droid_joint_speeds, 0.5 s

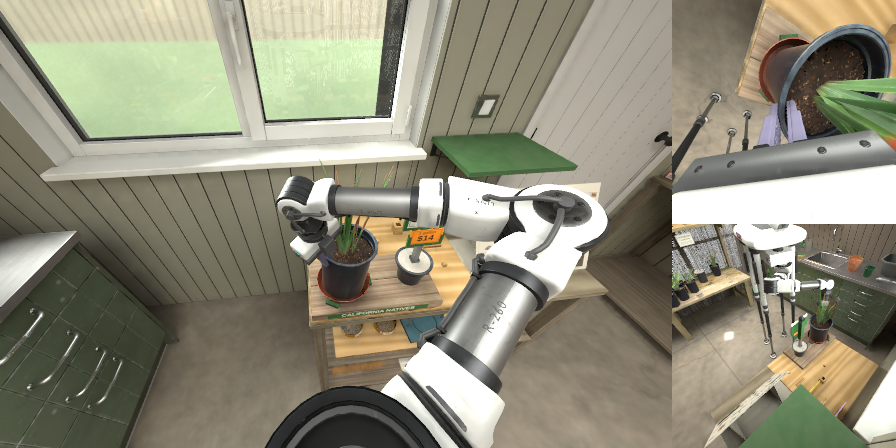R joints 44 108 -88 128 -87 89 28, 634 98 210, 19 -18 -96, 80 -54 26, 10. Torso joints 684. Base. Head 9 42. Camera 253 14 682, 73 12 -67, 16 -99 0

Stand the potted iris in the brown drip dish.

[-0.09, 0.05, -0.07, 0.08, -0.10, 0.02, 0.16, 1.00, -0.004, 0.000, 0.000, 0.000, 0.00, 0.00]
